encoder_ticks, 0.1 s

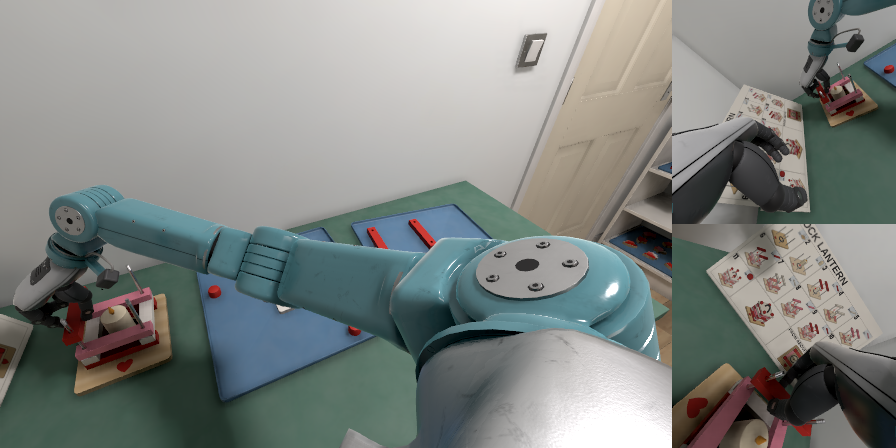R joints 68 14 -37 54 56 -68 -41, 673 -135 104, 13 -8 -99, 54 84 0, 8, tips 15 31 124, 15 62 125, 7 44 63. L joints 74 24 -57 119 42 -106 61, 483 69 225, 0 0 -100, -99 16 0, 50, tips 15 -14 124, 21 -79 125, 4 -79 125. Torso joints 290. Base. Head -59 37. Camera 120 -74 560, 41 -68 -60, -86 -52 0
2821,2203,1624,2668,2682,1269,1579,8,15,31,124,15,62,125,7,44,63,2886,2319,1403,3403,2528,837,2747,50,15,-14,124,21,-79,125,4,-79,125,290,0,0,2048,1378,2471

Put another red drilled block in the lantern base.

2801,2198,1623,2650,2679,1298,1559,0,16,45,120,17,48,120,7,44,63,2886,2319,1403,3403,2528,837,2747,50,15,-14,124,21,-80,125,4,-79,125,291,0,0,2048,1379,2471
